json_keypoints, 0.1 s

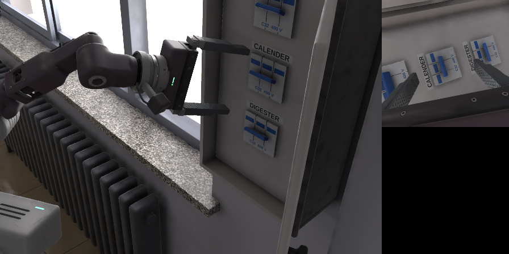R 600 -357 1464, 92 -29 -28, -26 8 -96, 110. Camera 88 -832 1824, 55 63 -56, 76 -65 0
{"arm": {"points": [490.1, -322.8, 1496.9, 617.3, -362.7, 1526.1, 582.9, -351.7, 1401.2]}}

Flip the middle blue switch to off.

{"arm": {"points": [520.0, -325.6, 1470.1, 647.3, -365.5, 1499.1, 612.8, -354.4, 1374.2]}}
